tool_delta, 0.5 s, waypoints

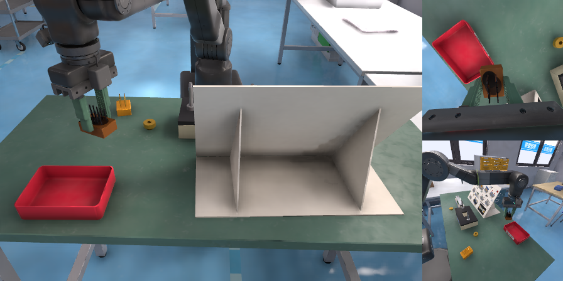R -218 323 519, 1 100 0, 44 -1 90, 39. Base. Camera 485, 1 58 81, 100 -1 0

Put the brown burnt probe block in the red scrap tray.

R538417578501500512486 B500500500
